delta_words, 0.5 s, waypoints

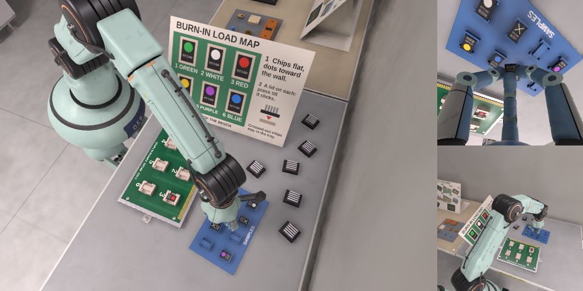R -18 734 186, -1 100 -2, -40 -3 -92, 12, tips 0 -16 146, 15 9 147, 8 -4 131. Camera 790, -3 88 47, 100 4 0

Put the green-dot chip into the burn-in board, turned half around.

R left 29 up 2 away 69 tipnear 1 ccw 55 tipleft 2 close 12t500503499i497496498m500500500
